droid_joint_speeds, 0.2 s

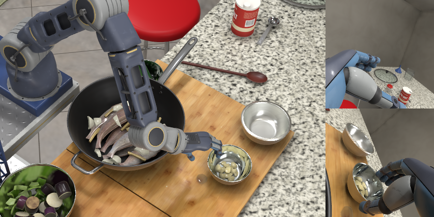R joints 82 40 -21 107 100 56 -135, 267 -690 119, 25 -21 -95, 72 -62 33, 52, tips 12 6 105, 18 71 105, 3 71 105, -10 72 102. L joints 18 -5 -3 117 89 70 -42, 606 65 487, 4 -95 -32, -98 2 -19, 81, tips 13 10 103, 18 -89 104, 3 -89 105, -11 -90 102. Torso joints 612. Camera -509 -1034 1307, 54 34 -77, 57 -82 5

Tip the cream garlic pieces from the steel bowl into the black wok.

[0.00, 0.26, 0.07, -0.09, 0.22, -0.01, -0.20, 0.44, 0.000, 0.000, 0.000, 0.000, -0.006, 0.000, 0.000, -0.006, 0.000, 0.000, -0.006, 0.000, 0.00, 0.00, 0.00, 0.00, 0.00, 0.00, 0.00, 0.00, 0.000, 0.000, 0.000, 0.000, 0.000, 0.000, 0.000, 0.000, 0.000, 0.000, 0.000, 0.000, 0.000]
